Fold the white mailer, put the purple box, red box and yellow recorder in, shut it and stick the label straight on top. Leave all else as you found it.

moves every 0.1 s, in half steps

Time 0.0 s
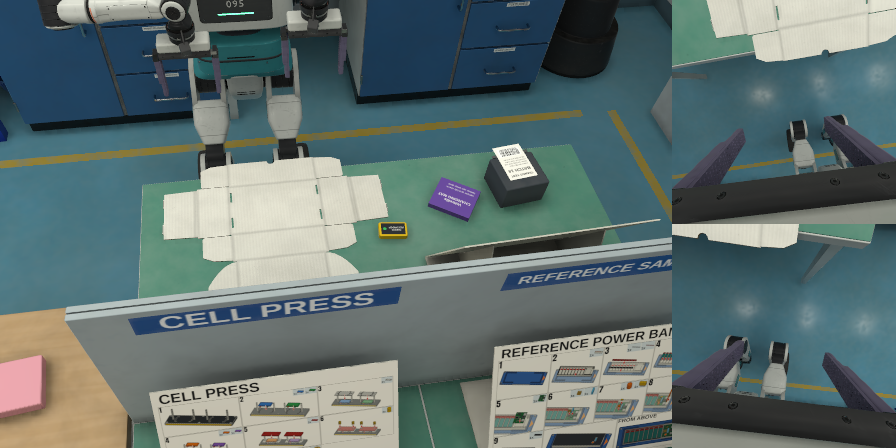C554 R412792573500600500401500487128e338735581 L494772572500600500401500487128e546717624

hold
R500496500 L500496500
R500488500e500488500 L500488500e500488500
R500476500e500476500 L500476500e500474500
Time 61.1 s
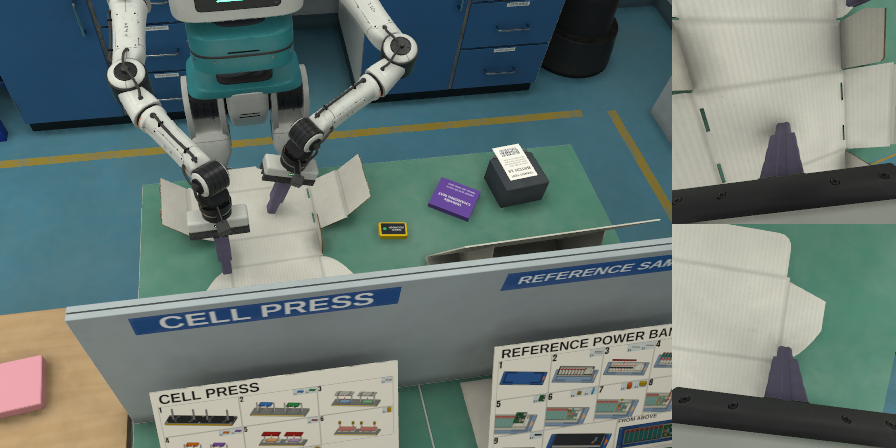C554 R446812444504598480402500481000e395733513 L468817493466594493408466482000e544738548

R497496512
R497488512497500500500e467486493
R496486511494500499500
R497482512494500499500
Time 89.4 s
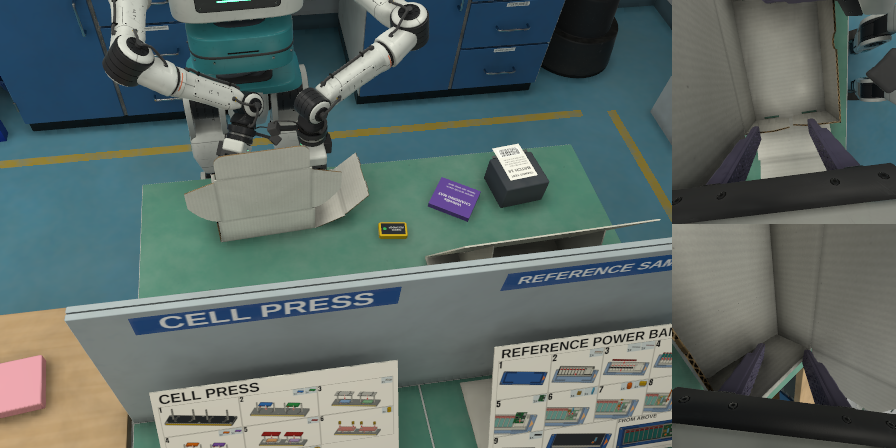C554 R440804480478562425496422437061e398717511 L493799496499600497479502598077e548717547

R498514510519500498500
R501502507
R507494502
R520492502508496504510 L506524508506498498500
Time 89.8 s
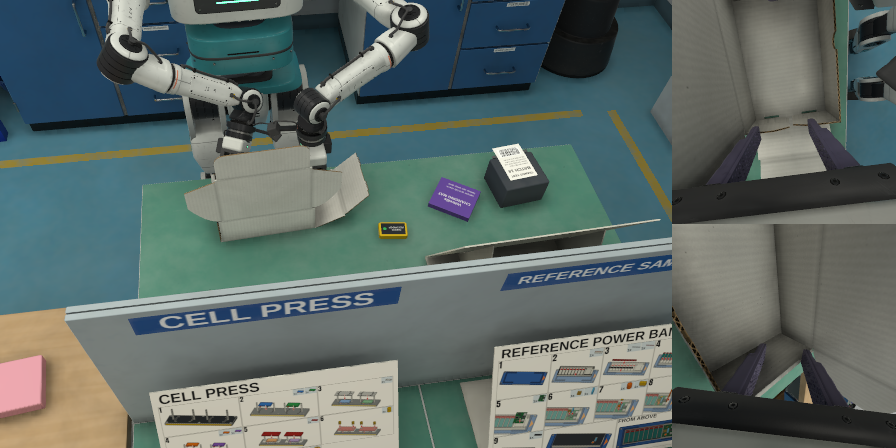C554 R441803481479568430496428431067e396714511 L493799496499600498479502598076e548717547

R532492502513486516500
R533504509524482514490e512482503
R522516518537488498500e478484498
R514522527551494487500
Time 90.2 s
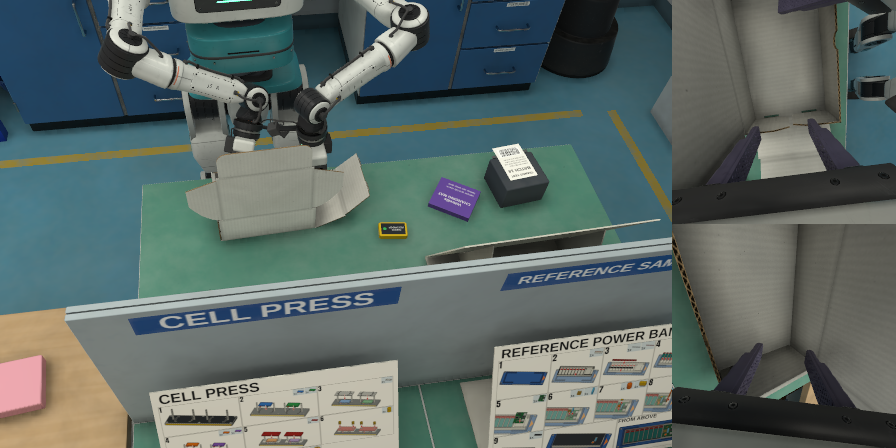C554 R446804485482581444507444417060e397711511 L494799496499600498479502598076e548717547

R511526532560496482500
R507528528563490483500
R495532517562482491500
R488530507553476499500
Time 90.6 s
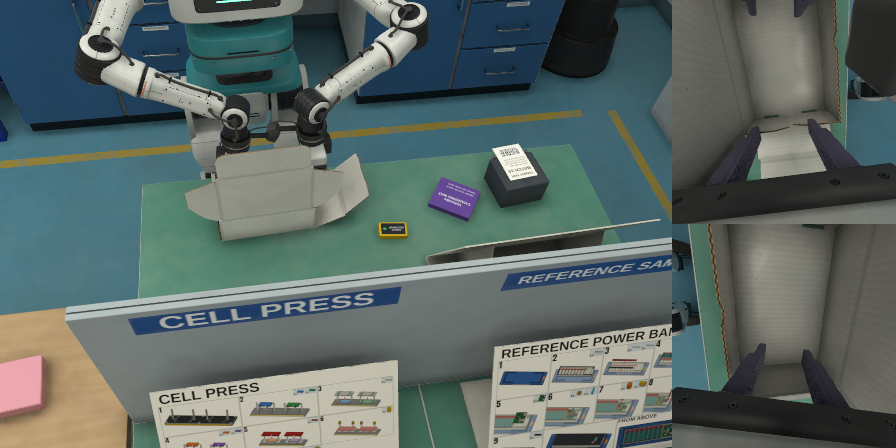C554 R446810490493599485512486402058e383715510 L493799496500600498479502598076e548717547

R490524503538478500500
R493516501523486500500 L506524508
hold
hold
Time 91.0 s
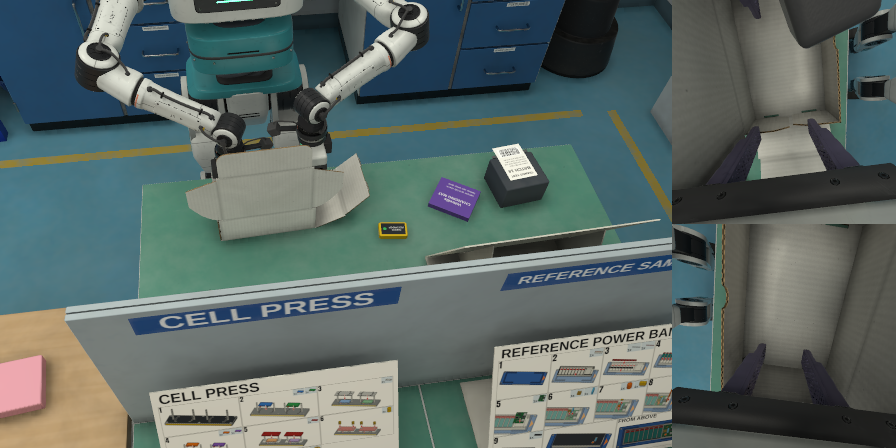C554 R445812490494600499520500402058e382719510 L494799496500600498479502598076e548717547

hold
hold
R492512496501500502500
R481522495
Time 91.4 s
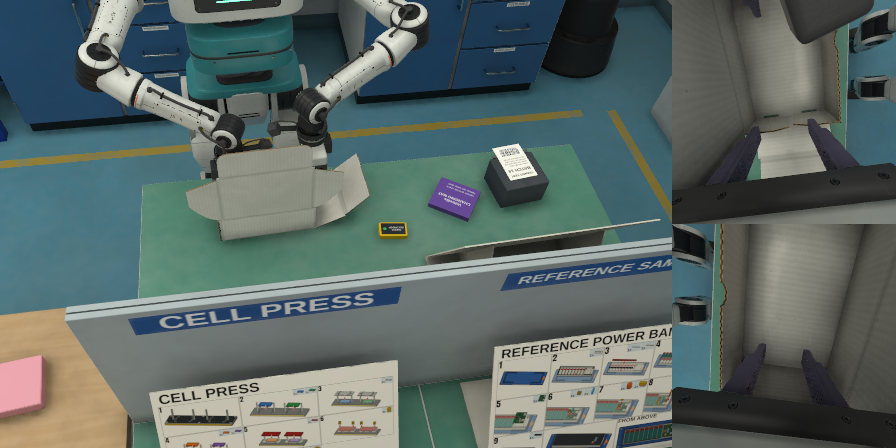C554 R444814490493600499520500402058e381720510 L494799496499600498479502598076e548717547

R474524493
R475522492 L503520507
R486522496 L503498507
R493522498 L506470508
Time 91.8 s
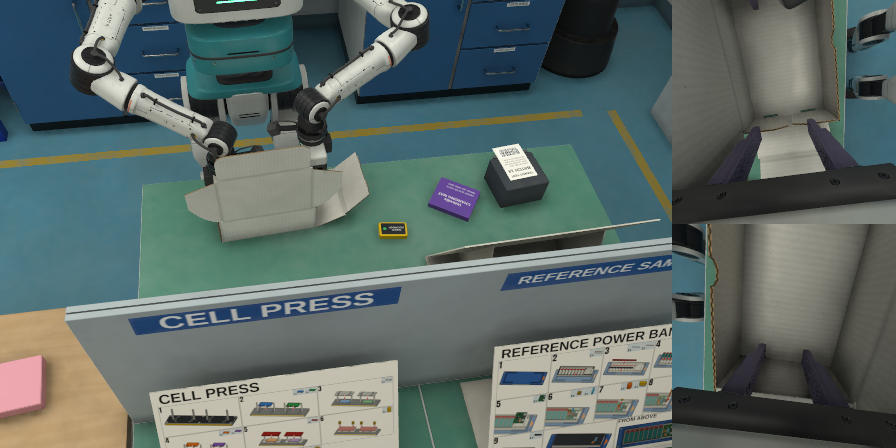C554 R440817489494600499520500402058e378722511 L494798497500600499479501598075e548717547

R497522500 L512450506504486502500
R497528500e510508500 L518446503504470505500
R497530500 L531468506506452508500
R497530500500500503500 L543486506509436511500
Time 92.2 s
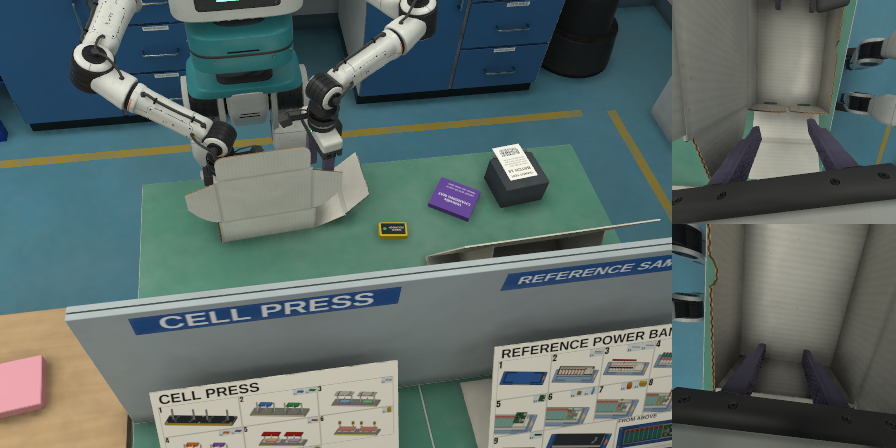C554 R440817489494600499521500402059e378721511 L499789499495600501453497588075e553713551

L550496508510428512500
L550496508510424512500
L550496508510422512500
L552494507509422511500e540500547
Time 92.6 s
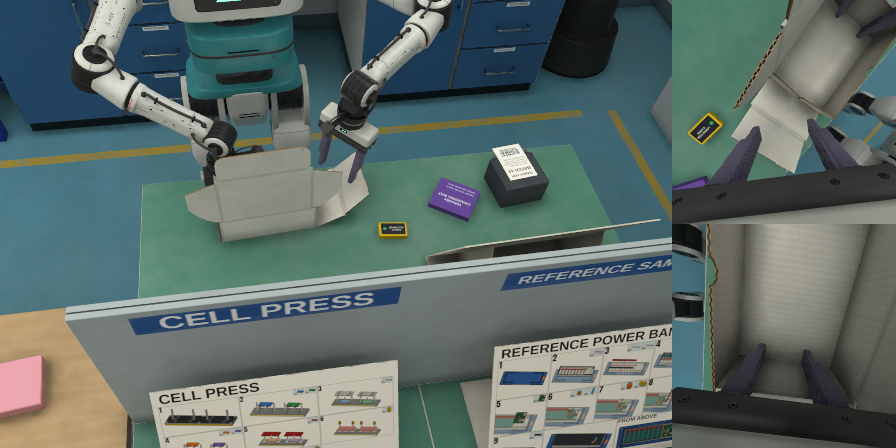C554 R440817489494600499521500402059e378721511 L510787501485599502413485548075e562715560

L553494506507422512500e540494553
L556496506508424514500
L567502507504430517500
L580508507495440522500
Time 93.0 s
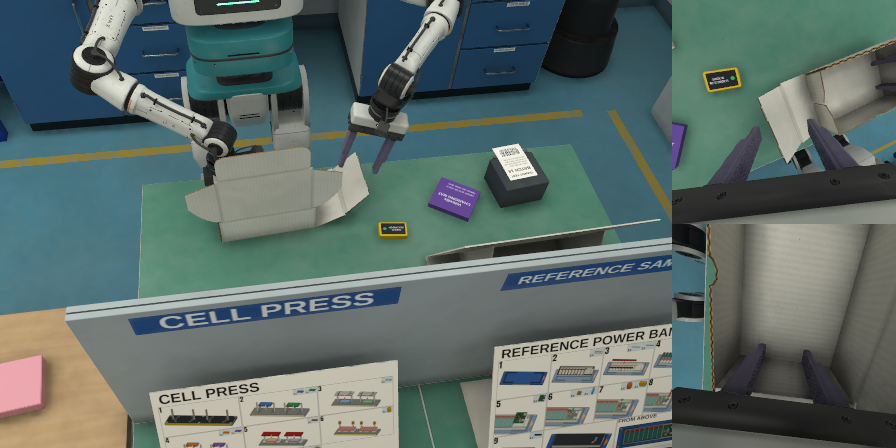C554 R440817489494600499521500402059e378722511 L524787504474596493404473495075e571715573

L596520511483462529500
L599528508471486531500e539522620
L579538503470498524500
L546544494477500516500
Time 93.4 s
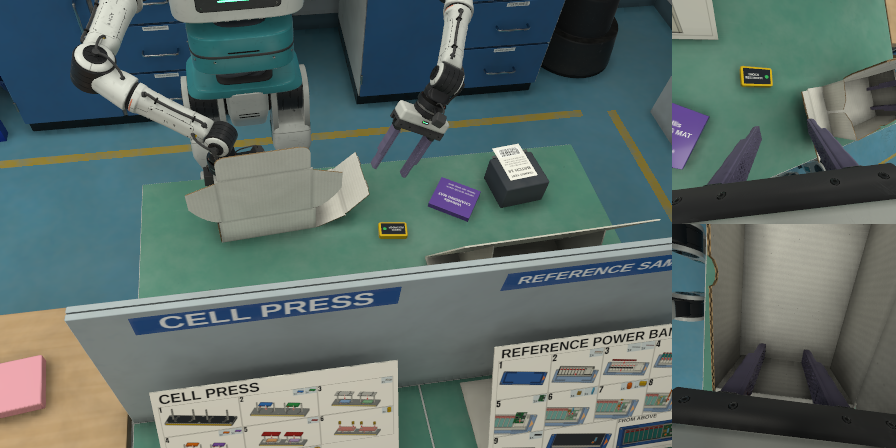C554 R440817489494600499521500402059e378722511 L542793506457586472412453492075e580720596

L510548487488500507500
L489546483
L487530487
L495512494
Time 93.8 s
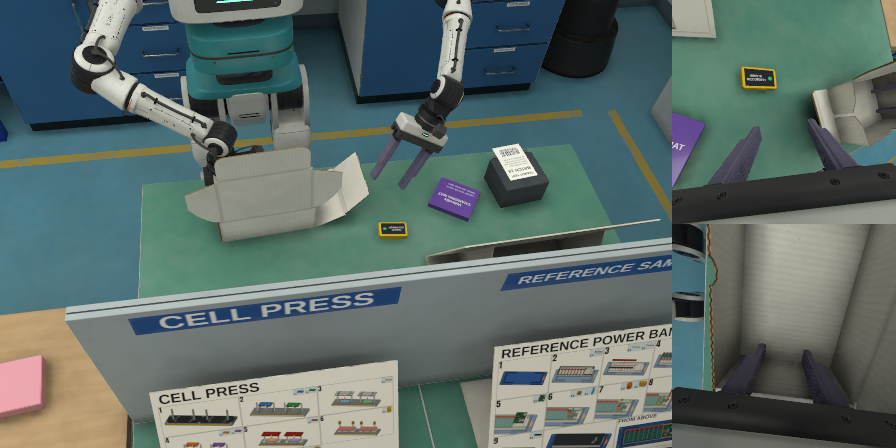C554 R440817489494600499521500402059e378722511 L541800503455584469413451494075e579723596

L499502496500500500500
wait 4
L501504494
hold
L501504494
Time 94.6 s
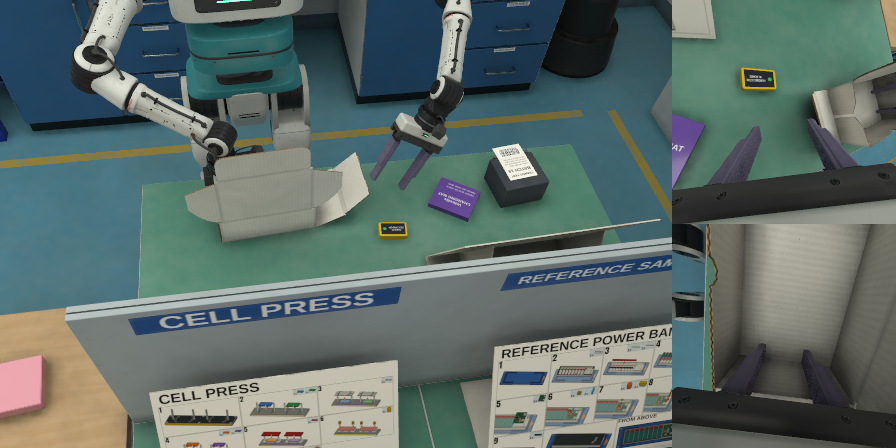C554 R440817489494600499521500402059e378722511 L541800503455584469413451494075e579723595

hold
hold
hold
L491522492500500500483
L482542487
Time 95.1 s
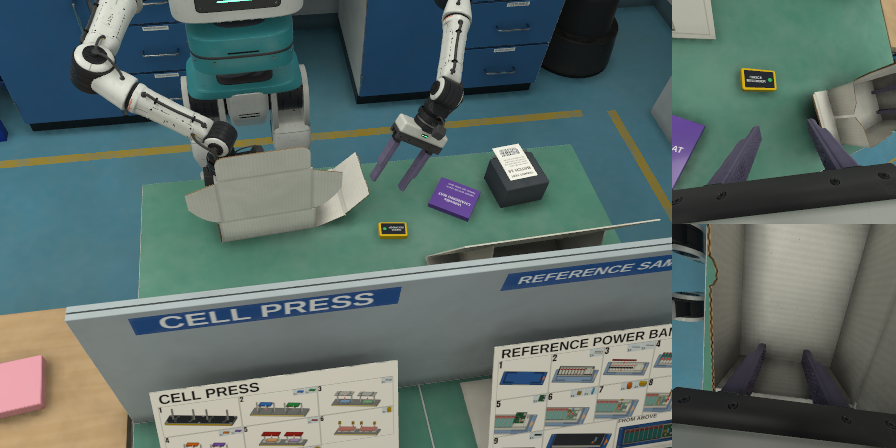C554 R440817489494600499521500402059e378722511 L540802503455584469413451494075e579724595

L476552483503498500500
L473548483
L472526487500498500500
L470498488
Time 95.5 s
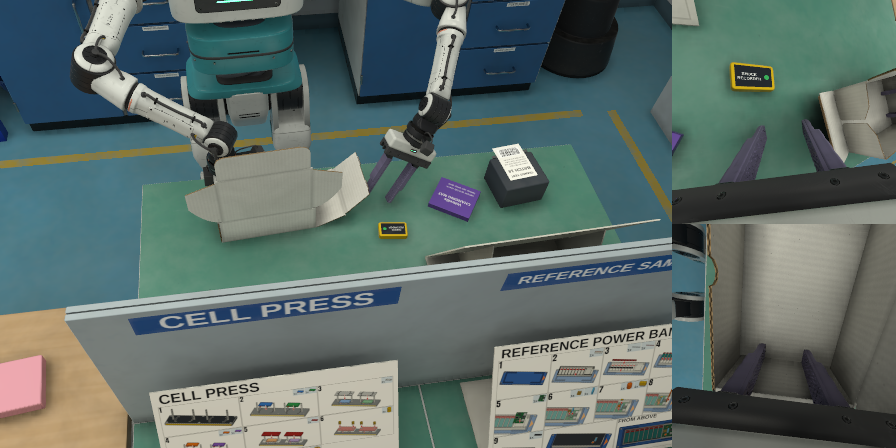C554 R440817489494600499521500402059e378722511 L534810500455584469413451493058e577727589

R496530501 L459468487498500504500
L448450486498500507500
L446450484499500508500e499484493
L449458484499500508500e497488487
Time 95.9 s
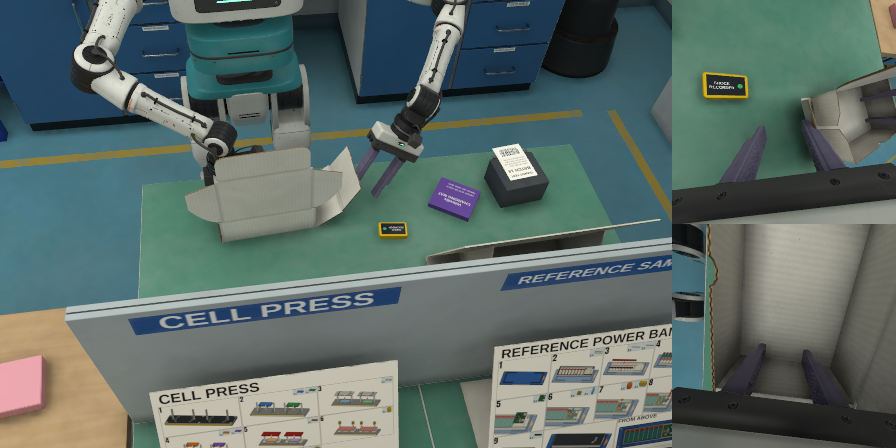C554 R440817489494600499521500402058e378722511 L524801497452582468415447493058e577725588

L449466484e496492485
L448472486e494492479
L445478485e492490473
L445484485e490490472
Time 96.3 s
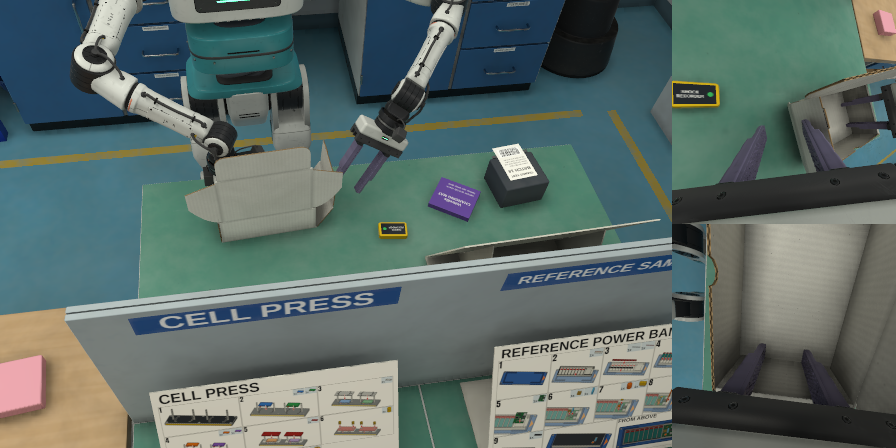C554 R440817489494600499521500402058e378722511 L513794495451580467416446493058e576723583

L443488484
L443494484
L445502485
L449508487
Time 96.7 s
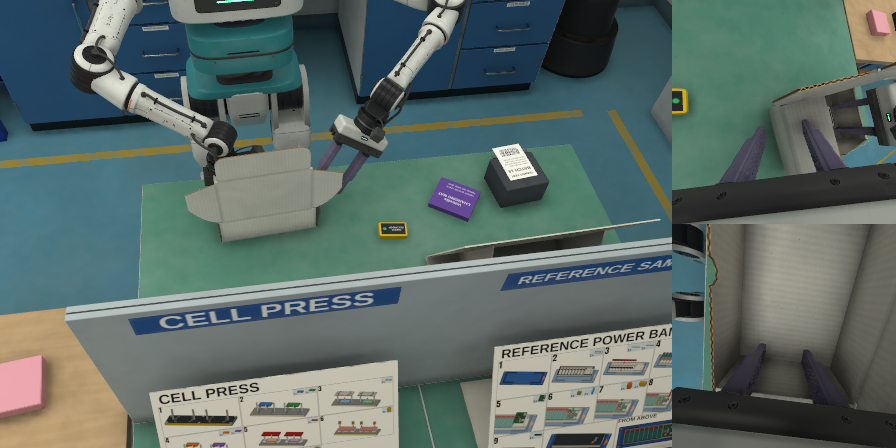C554 R440817489494600499521500402058e378722511 L501792492450580467416446493058e573722576

L459512487502500499500
L466516489502502493500
L471516490503502488500
L475518492505500483500
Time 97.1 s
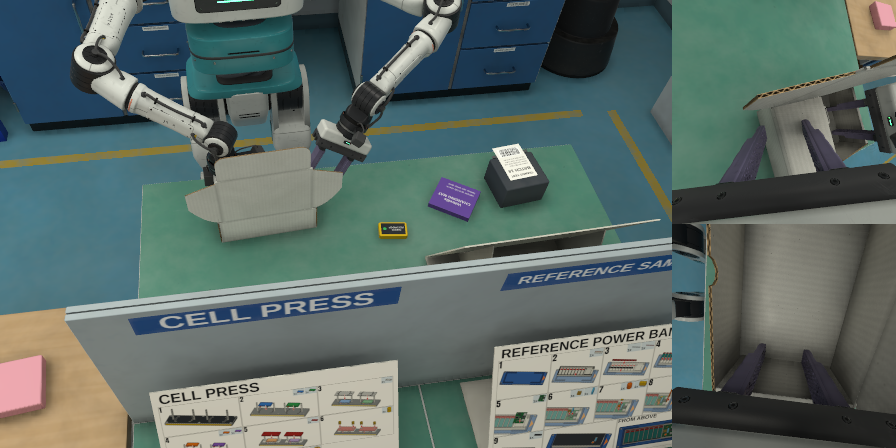C554 R440817489494600499521500402058e378722511 L493795490454583468414450493058e569722569

L481524492505500478500e468482454
L485528494506502475500e463480450
L489526496503506469500
L492522499500512464500
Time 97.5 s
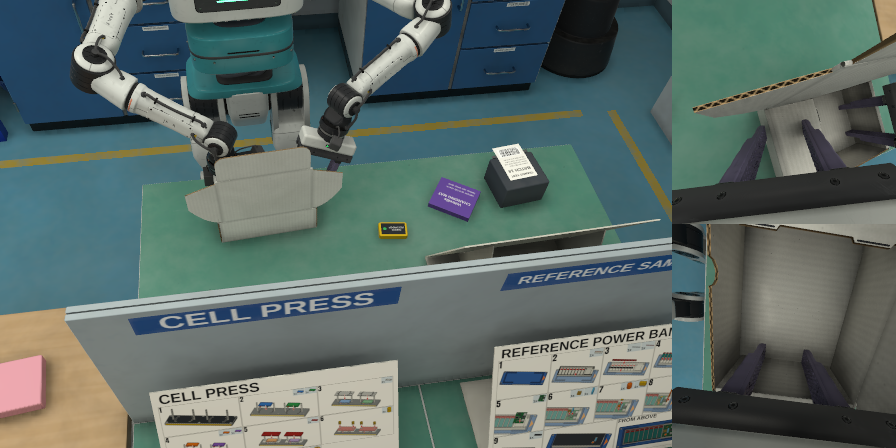C554 R440817489494600499521500402058e378721511 L490799490470591472406467493058e561718559

L494516502491522463500
L501514504487528467500
L503514507485534471500
L505512509484540474500
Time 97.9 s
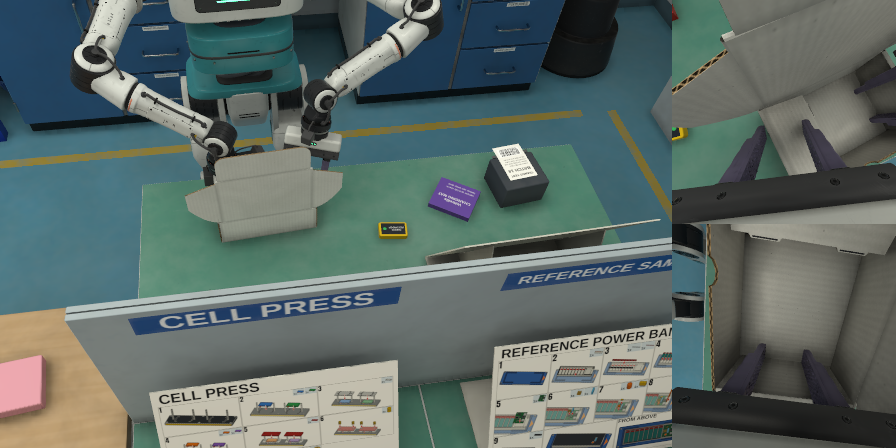C554 R440817489494600499521500402058e378721511 L489801491488593467401492514059e556714554

L506512508485540478500e503490503
L507512505488536482500e503490503
L511520504501520476500e477492480
L515530503512502470500
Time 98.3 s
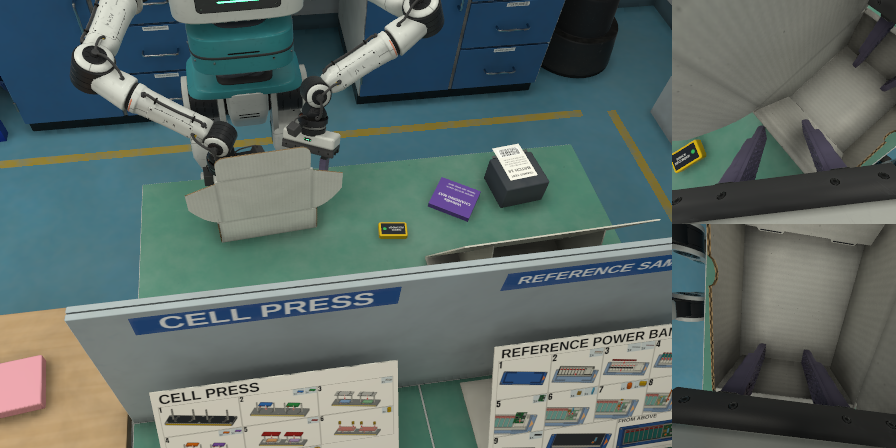C554 R440817489494600499521500402058e378722511 L491803492495592461408510537058e554712552

L508542501517490471500
L499548498515484477500
L499536498510484484500
L506520501505488491500
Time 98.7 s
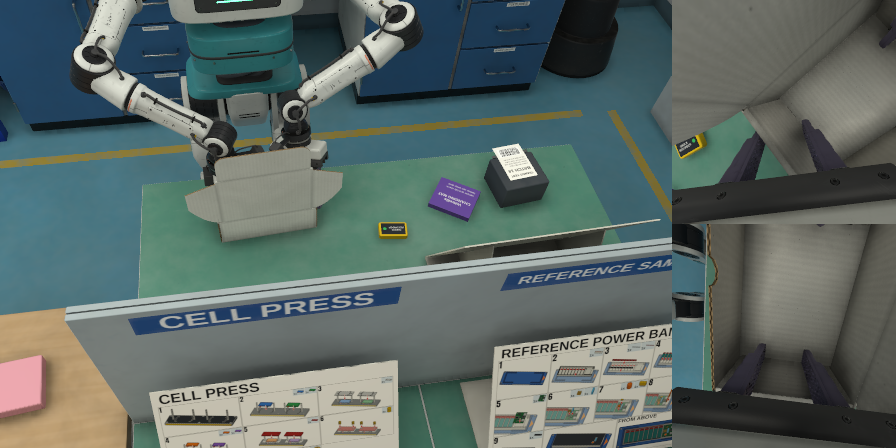C554 R440817489494600499521500402058e378722511 L491811493514595471407523530058e542715543

L512510503
L520504502
L522498502
L525496503500500497500
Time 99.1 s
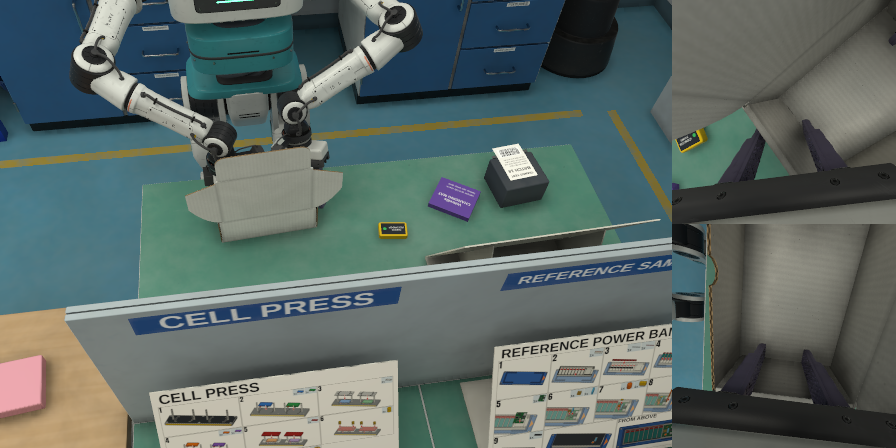C554 R440817489494600499521500402058e378722511 L493811494515595472407523528060e543715544

L530494502
L532494502
L530494502
L527494502e512488508
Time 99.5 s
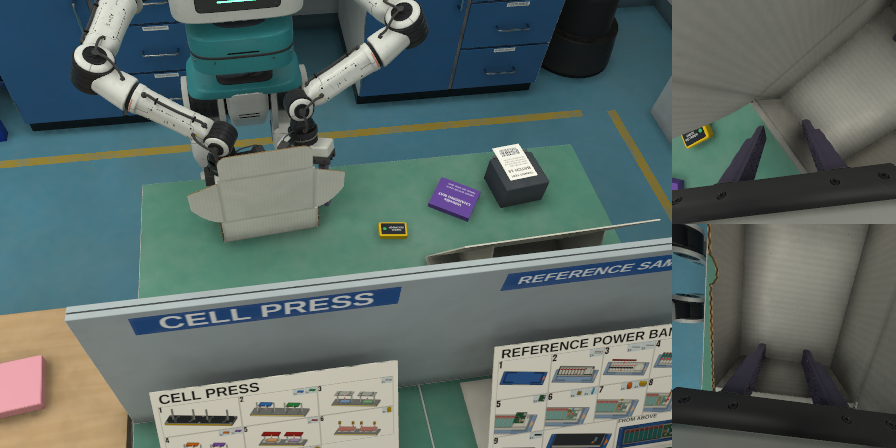C554 R441817489495600499522500402058e378722511 L496810494515595471407523528059e546714546

L527492502e508484507
L524492501
L517494499
L517496499
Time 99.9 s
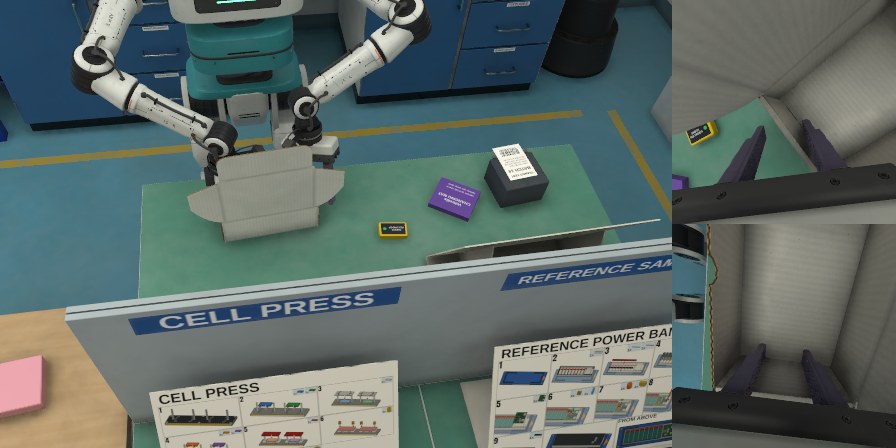C554 R441817489495600499522500402058e378722511 L499809495514595471407523528060e548712547

hold
hold
L514512502502498496500
L510526502502496496500
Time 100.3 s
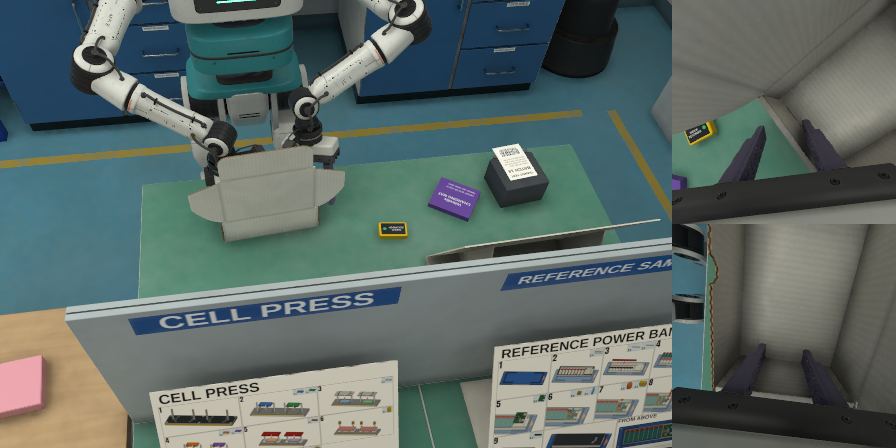C554 R441817489496600499522500402058e378722511 L499810495514595471406522527059e548713547

L501522502
L493512498502502493500
L487486490491512492500
L482460484478524489500
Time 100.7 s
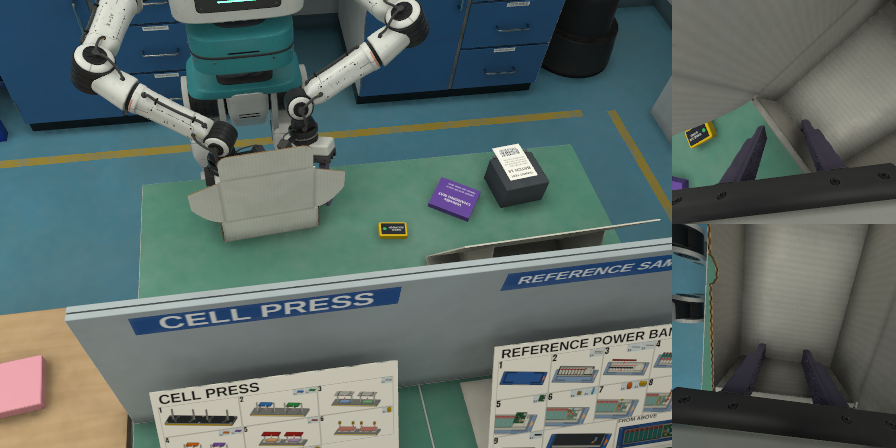C554 R441817489495600499522500402058e378722511 L497809494517593466409527530058e546714546

L486450486474530474500
L489454493478532456500e443464471
L488470494487536439500e398470453
L488486494494536428500
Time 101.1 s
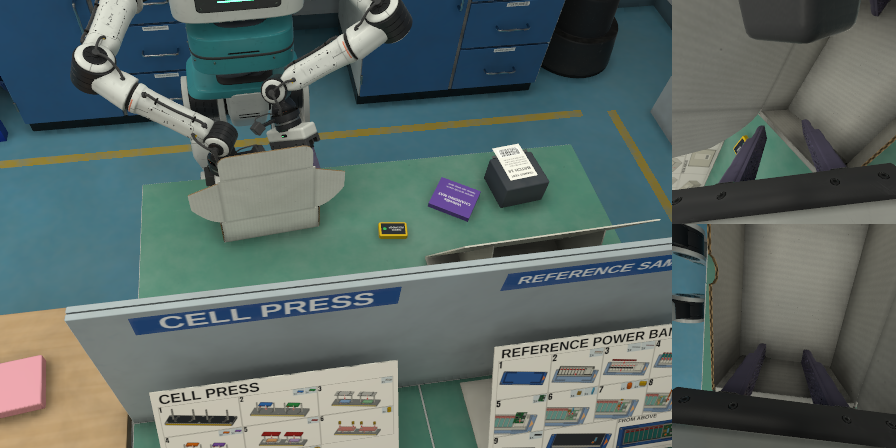C554 R441817489495600499522500402058e378722511 L494801493536577447435561546058e535707540

L489500496503534433500
L495510497511528450500
L499520496513516472500
L500528497511506491500
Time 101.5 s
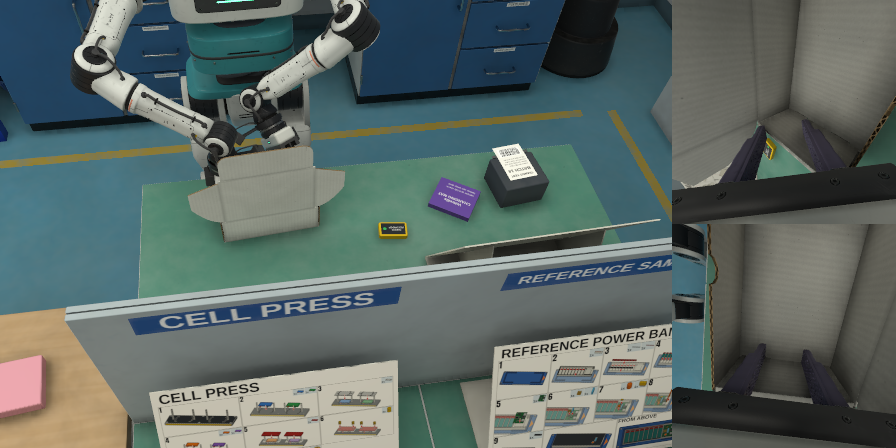C554 R441817489495600499522500402058e378722511 L493803493549567444466574558058e517708535

L503530497507500499500
L503534497e507524499
L503540497e513534500
L503544503e516538500
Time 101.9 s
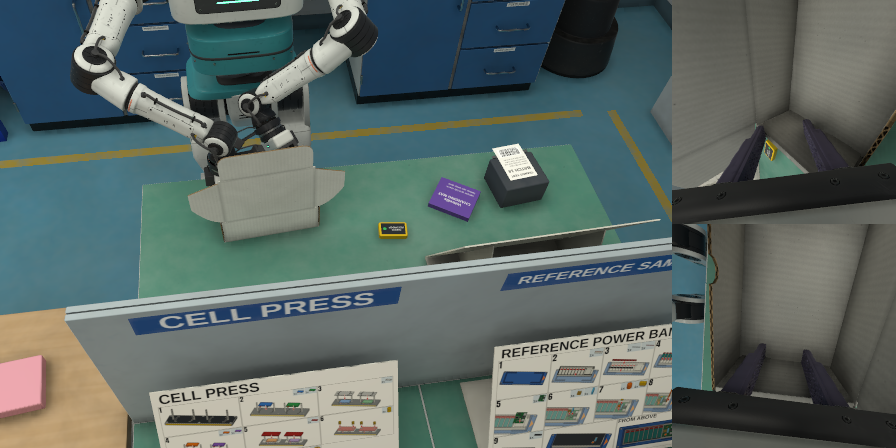C554 R441817489496600499522500402058e378722511 L493804491551564442468576556062e516712534

hold
L502540509
L502524509515500509506
L499508508
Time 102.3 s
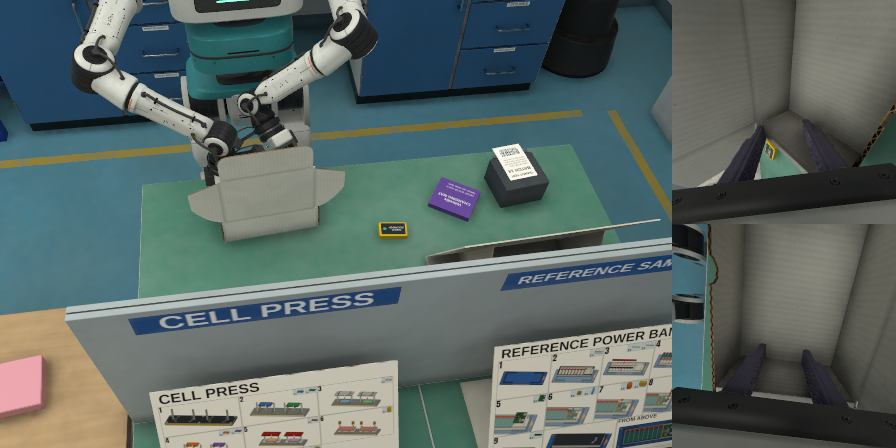C554 R441817489495600499522500402058e378722511 L493804492551565443468576557060e516714534

L494498502
R489526499 L489492496
R502506499499498506500 L480492491510508497500
R512478498499496506500 L470494488519516492500
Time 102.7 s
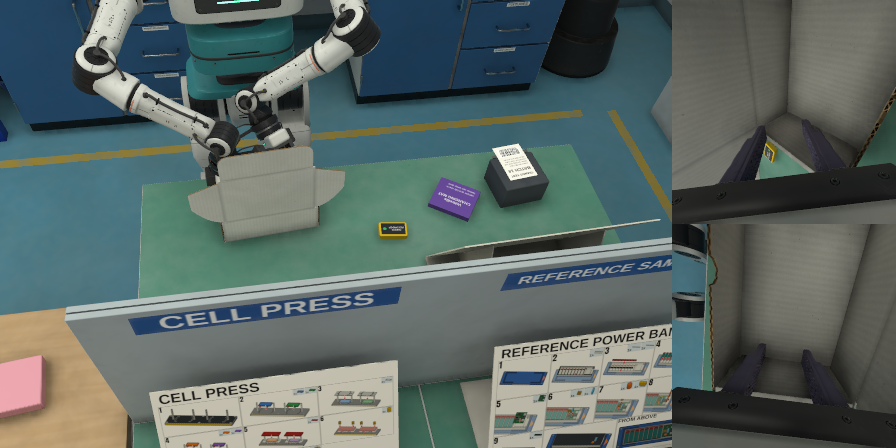C554 R442817489494600499523500403058e379722511 L489802492549569447471570565058e517711534

R519434498e509462498 L477482490519508505500
R515398503499504498500e496440501 L488466497514492524500
R500400510501520494500 L498454504513478541500
R487418513504538492500 L503452513517470550500e594468535
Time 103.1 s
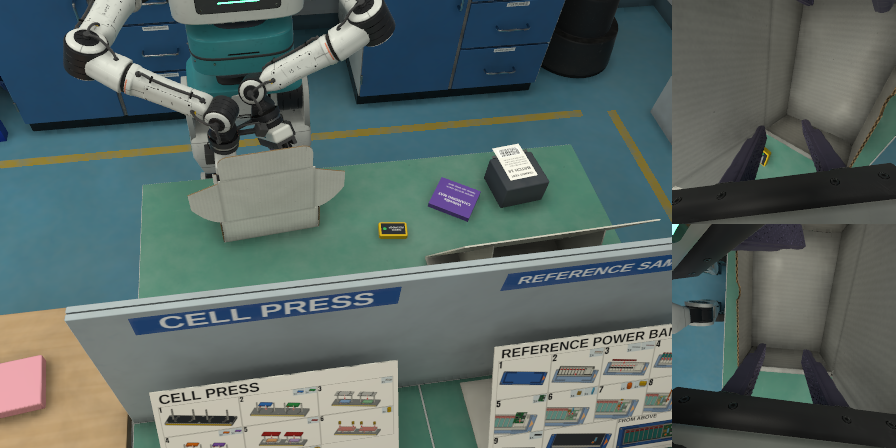C554 R443797490496600499513500401058e377712511 L487794491536584459452554569058e525706537

R476436514506558488500 L507460528525466554500
R471448518505568483500 L511472545531466552500
R474462516504558486500 L513480554533466551500
R480474511505542491500 L510482554533468548500
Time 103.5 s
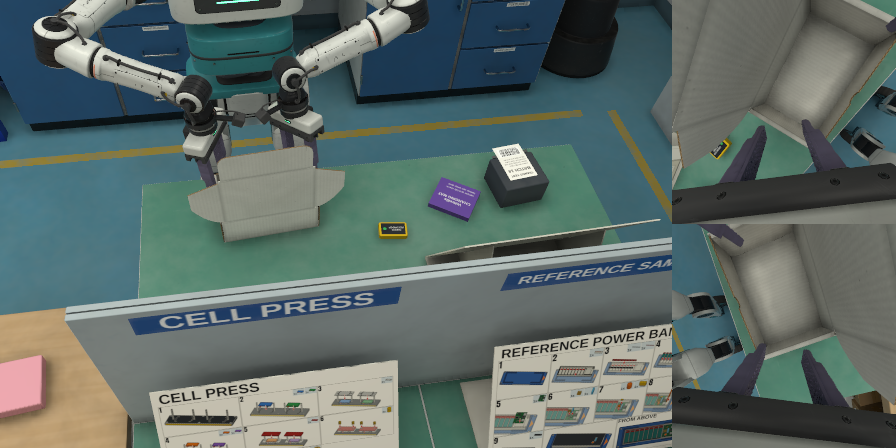C554 R437787493507600502470503405058e364707514 L489788501507599486421514560058e546705547

R491488508503524495500 L508488542527476537500
L505492529520484525500
L503496516510492512500
L502500506
